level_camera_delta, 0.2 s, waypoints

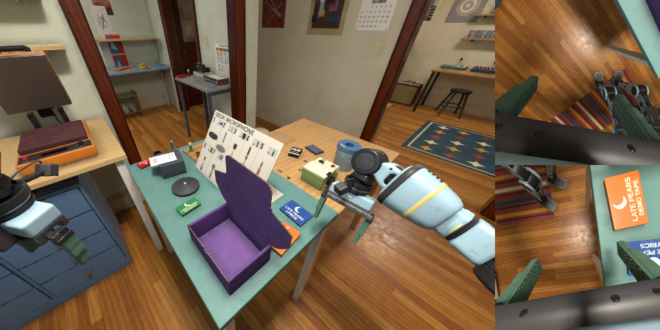R 261 483 361, -28 93 -25, -70 -1 71, 110. L -367 351 204, 1 100 2, 98 0 -20, 110. Base. Head -6 36. Camera 1389, 0 59 81, 100 0 0

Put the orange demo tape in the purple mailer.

R450504526500500500494 L500501500500500500500 B500500500
